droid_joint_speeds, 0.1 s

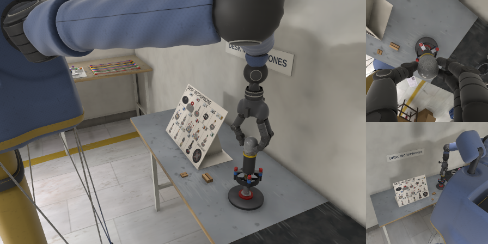R joints 112 66 -127 113 -72 0 -152, 638 -500 254, 0 -2 -100, 28 -96 2, 39, tips 0 -31 176, 15 31 177, -15 30 178. Torso joints 874. Base. Camera -54 -1106 797, 49 74 -45, 82 -57 -3

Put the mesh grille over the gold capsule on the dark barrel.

[-0.03, 0.00, 0.00, -0.01, 0.02, -0.02, 0.00, 0.84, 0.000, 0.000, 0.000, 0.000, 0.000, 0.000, 0.000, 0.000, 0.000, 0.000, 0.000, 0.000, 0.00]
